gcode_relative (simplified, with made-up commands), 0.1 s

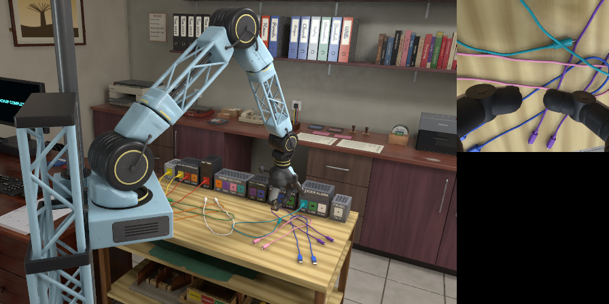R 674 221 908, 9 6 -99, 84 53 11, 20, tips 0 -23 158, 30 123 159, 0 20 160, -30 125 157. Base. Camera -9 -986 1565, 33 89 -31, 94 -34 4

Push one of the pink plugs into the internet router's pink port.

G91 G1 X-8.3 Y-4.1 Z0.0 A-0.1 B0.1 C-6.0 S19.5
